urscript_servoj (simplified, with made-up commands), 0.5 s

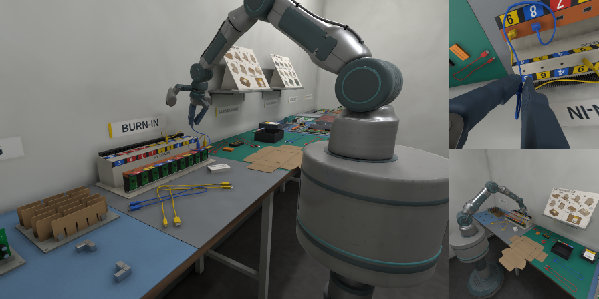R joints 11 47 81 -6 29 25, 756 -159 989, 37 -13 -92, 51 86 9, 8. Torso joints 244. Base. Camera -16 713 1177, 54 -80 -27, -83 -56 0
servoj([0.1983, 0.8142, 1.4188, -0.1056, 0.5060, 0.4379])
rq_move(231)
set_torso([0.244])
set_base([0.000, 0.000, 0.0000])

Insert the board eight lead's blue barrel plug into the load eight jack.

servoj([0.1890, 0.9049, 1.3522, -0.1297, 0.4642, 0.4569])
rq_move(255)
set_base([0.000, 0.000, -0.0002])
